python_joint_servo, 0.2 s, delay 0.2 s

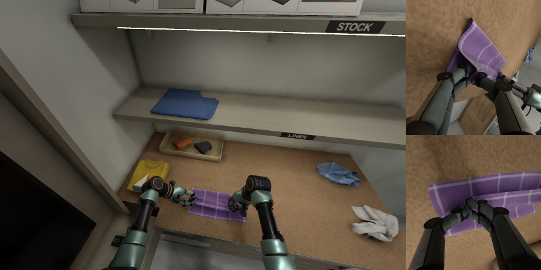R joints 4 -4 91 12 -93 -79, 454 -147 843, 5 28 -96, 17 94 28, 0, tips 0 -14 143, 12 -3 145, -12 -3 145. L joints 9 -4 76 39 -80 107, 486 48 847, 10 -68 -73, 33 -67 67, 0, tips 0 1 144, 12 -3 148, -12 -1 146. Torso joints 836. Base. Head 0 42. Camera 137 0 1604, 74 0 -67, 0 -100 0
right.servo_j([0.074, -0.076, 1.593, 0.204, -1.615, -1.374])
right.gripper.move(0.000)
right.move_thumb(0.000, -0.014, 0.143)
right.move_index(0.012, -0.003, 0.145)
right.move_middle(-0.012, -0.003, 0.145)
left.servo_j([0.157, -0.071, 1.332, 0.689, -1.401, 1.861])
left.gripper.move(0.000)
left.move_thumb(0.000, 0.001, 0.144)
left.move_index(0.012, -0.003, 0.148)
left.move_middle(-0.012, -0.001, 0.146)
torso.move(0.836)
base.move(0.000, 0.000, 0.000)
head.move(0.001, 0.734)

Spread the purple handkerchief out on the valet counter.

right.servo_j([0.049, -0.084, 1.585, 0.186, -1.584, -1.383])
right.move_thumb(0.000, 0.004, 0.134)
right.move_index(0.012, -0.017, 0.136)
right.move_middle(-0.012, -0.019, 0.135)
left.servo_j([0.154, -0.070, 1.316, 0.676, -1.413, 1.790])
left.move_thumb(0.000, -0.022, 0.129)
left.move_index(0.012, 0.020, 0.135)
left.move_middle(-0.012, 0.018, 0.135)
